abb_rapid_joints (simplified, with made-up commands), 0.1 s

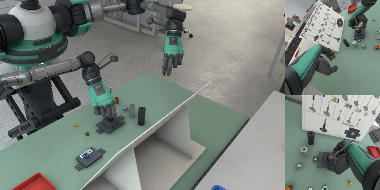R joints 92 28 -89 111 -132 87 -70, 502 11 55, 2 23 -97, 93 -37 -7, 8, tips 17 28 106, 18 60 108, 7 43 74, -10 40 66, -22 39 59. L joints 119 63 -103 88 119 -63 -34, 565 263 175, 0 -1 -100, -58 81 -1, 27, tips 15 -26 124, 24 -68 126, 7 -67 125, -10 -40 66, -22 -39 60. Torso joints 220. Base. Camera 1066 -528 656, -51 66 -55, 76 64 6
T_ROB_R: MoveAbsJ [91.9,27.9,-89.4,110.5,-131.8,87.4,-70.0], v10, fine, tool0;
T_ROB_R: g_MoveTo 8.4;
T_ROB_R: Set_thumb [17.3,28.4,106.2];
T_ROB_R: Set_index [17.9,60.5,108.3];
T_ROB_R: Set_middle [6.6,43.2,74.4];
T_ROB_R: Set_ring [-9.5,40.3,65.8];
T_ROB_R: Set_little [-21.5,38.7,59.2];
T_ROB_L: MoveAbsJ [118.6,62.6,-102.7,87.7,118.7,-63.1,-33.7], v10, fine, tool0;
T_ROB_L: g_MoveTo 26.8;
T_ROB_L: Set_thumb [14.6,-26.0,124.5];
T_ROB_L: Set_index [23.6,-68.3,125.8];
T_ROB_L: Set_middle [6.5,-67.3,125.3];
T_ROB_L: Set_ring [-10.0,-40.1,65.9];
T_ROB_L: Set_little [-21.6,-39.3,59.6];
Set_torso [220.1];
Set_base [0.0,0.0,0.0];

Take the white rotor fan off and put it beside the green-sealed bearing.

T_ROB_R: MoveAbsJ [91.9,27.8,-89.4,110.6,-131.8,87.5,-70.0], v10, fine, tool0;
T_ROB_R: g_MoveTo 0.0;
T_ROB_R: Set_thumb [18.3,38.0,102.2];
T_ROB_R: Set_index [19.9,52.5,102.8];
T_ROB_R: Set_middle [6.6,43.2,72.4];
T_ROB_R: Set_ring [-9.5,40.4,64.8];
T_ROB_R: Set_little [-21.5,39.5,59.0];
T_ROB_L: MoveAbsJ [118.6,62.7,-102.7,87.8,118.6,-63.1,-33.6], v10, fine, tool0;
T_ROB_L: g_MoveTo 26.9;
T_ROB_L: Set_thumb [14.7,-25.8,124.5];
T_ROB_L: Set_index [23.6,-67.8,125.8];
T_ROB_L: Set_middle [6.5,-67.4,125.3];
T_ROB_L: Set_ring [-10.0,-40.1,66.1];
T_ROB_L: Set_little [-21.4,-39.3,59.6];
Set_base [0.0,-0.1,0.0];
